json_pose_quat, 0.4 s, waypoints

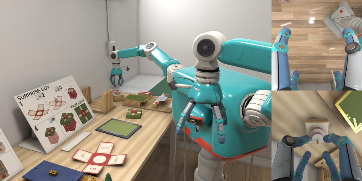R 234 -800 124, 0 0 -100, 71 71 0, 41, tips 0 -27 123, 27 0 123, 0 27 123, -27 0 123. L 323 312 326, 0 0 -100, 0 -100 0, 126, tips 0 73 123, 73 0 123, 0 -73 123, -73 0 123. Base. Camera 689 766 613, -34 -89 -31, -93 36 -1
{"right": {"position": [0.234, -0.800, 0.124], "rotation": [0.002, -0.383, -0.924, -0.002], "gripper": 0.041, "thumb": [0.000, -0.027, 0.123], "index": [0.027, 0.000, 0.123], "middle": [0.000, 0.027, 0.123], "ring": [-0.027, 0.000, 0.123]}, "left": {"position": [0.323, 0.312, 0.326], "rotation": [0.000, 1.000, 0.000, -0.001], "gripper": 0.126, "thumb": [0.000, 0.073, 0.123], "index": [0.073, 0.000, 0.123], "middle": [0.000, -0.073, 0.123], "ring": [-0.073, 0.000, 0.123]}, "base": [0.000, 0.000, 0.000]}

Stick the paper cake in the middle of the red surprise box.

{"right": {"position": [0.231, -0.798, 0.089], "rotation": [0.001, -0.383, -0.924, 0.000], "thumb": [0.000, -0.028, 0.123], "index": [0.028, 0.000, 0.123], "middle": [0.000, 0.028, 0.123], "ring": [-0.028, 0.000, 0.123]}}
